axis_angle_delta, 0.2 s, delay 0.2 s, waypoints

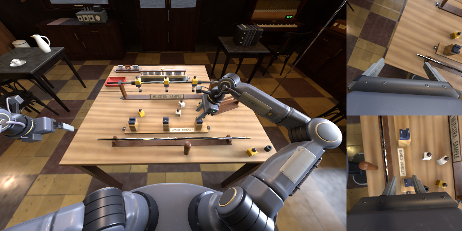R 481 -135 173, 9 37 -92, 100 -1 9, 44. L 326 487 236, 40 12 -91, 29 -96 0, 110. Base. Head 0 50. Camera 49 0 674, 64 0 -77, 0 -100 0

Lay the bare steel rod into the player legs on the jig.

right position: -5.6 6.6 0.6; rotation: -0.73 -0.66 -0.15 18.0; gripper: 3.7
left position: 0.0 0.0 0.0; rotation: 0.97 0.18 -0.19 0.7
base: 0.0 0.0 0.0
